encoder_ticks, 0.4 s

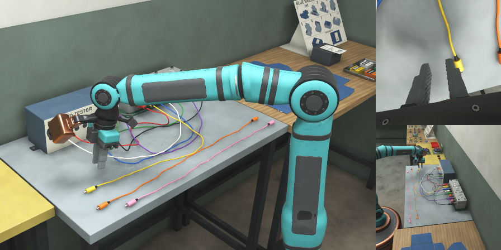R joints -19 0 103 7 70 -49, 641 226 69, 7 15 -99, -91 41 -1, 22. Camera -126 1131 865, 41 -77 -49, -86 -50 6
1832,2052,3220,2128,2842,1490,22

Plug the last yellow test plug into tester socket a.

1781,2070,3227,2143,2825,1422,22
